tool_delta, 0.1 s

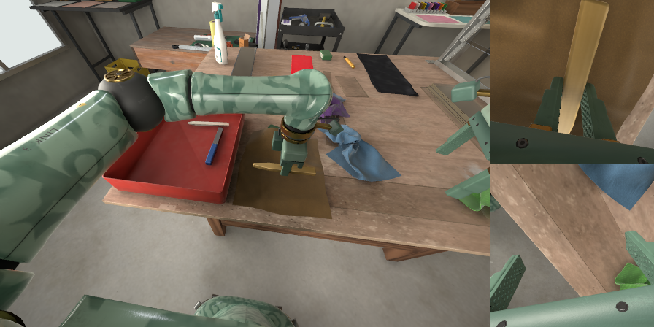R 413 271 199, 0 100 -1, 47 1 88, 110. L 108 367 274, 0 100 1, -15 1 -99, 21. Base. Head 8 52. Camera 428, 0 79 62, 100 0 0

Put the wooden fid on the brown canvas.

R500500500 L502499526500501500494 B500500500
